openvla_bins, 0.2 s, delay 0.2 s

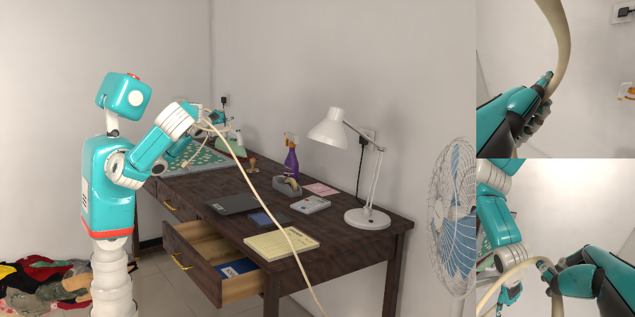R -157 -145 1522, 36 15 92, -81 -44 39, 0, tips 29 31 77, 14 26 80, 2 17 75, -7 28 37, -14 28 33. L -54 -146 1746, 36 18 92, -64 76 10, 0, tips 40 -65 52, 15 -31 38, 3 -29 35, -8 -28 31, -19 -28 30. Camera 832, 0 -96 -28

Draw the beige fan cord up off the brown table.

130 130 123 128 128 128 0 128 128 128 128 128 128 128 128 128 128 128 128 128 128 128 130 130 123 128 128 128 0 128 128 128 128 128 128 128 128 128 128 128 128 128 128 128
